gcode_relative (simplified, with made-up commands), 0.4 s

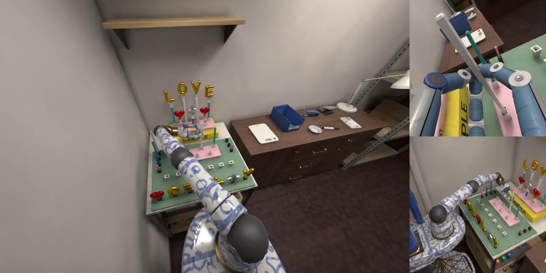R 649 1 202, -6 -97 -22, -56 21 -80, 2, tips 0 -9 145, 12 4 146, -5 0 143. Base. Head -14 45. Camera 18 131 813, 69 -17 -71, -24 -97 0

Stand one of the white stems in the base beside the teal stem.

G91 G1 X0.7 Y-0.6 Z-6.0 A0.0 B0.0 C0.0 S17.4
